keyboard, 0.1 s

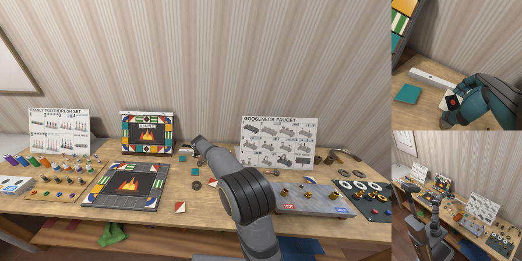R 6 532 556, -21 97 12, 39 -3 92, 39, tips 13 14 104, 18 65 105, 3 66 105. Base. Camera 615, 0 55 83, 100 0 0

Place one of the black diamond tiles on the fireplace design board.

> a20 s13 q2 x14
